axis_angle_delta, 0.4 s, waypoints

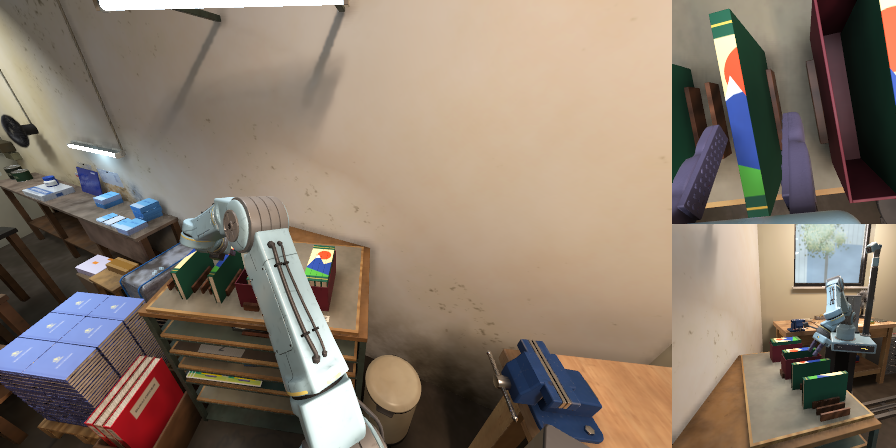R 705 -240 184, 28 -52 -81, -88 -48 0, 44. Camera -6 113 735, 51 -68 -52, -80 -59 0

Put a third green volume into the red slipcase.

position: 2.4 0.1 -0.5; rotation: 0.88 0.48 0.03 11.3
